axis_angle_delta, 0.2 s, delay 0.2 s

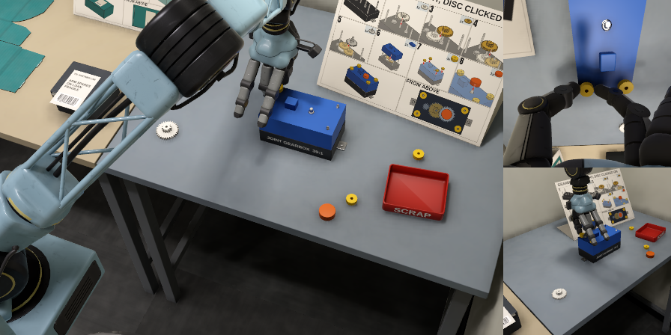R 748 -239 119, 0 0 -100, -99 12 0, 23, tips 0 -24 176, 30 128 154, 0 22 177, -30 126 155. Base. Camera -259 -683 1291, 52 28 -80, 39 -92 -6

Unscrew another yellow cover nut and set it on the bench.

position: 0.0 0.1 0.0; rotation: 0.00 0.00 -1.00 41.1; gripper: 2.9; thumb: 0.0 -0.3 -0.1; middle: 0.0 0.2 0.0; ring: 0.0 0.0 0.0
base: 0.0 0.0 0.0
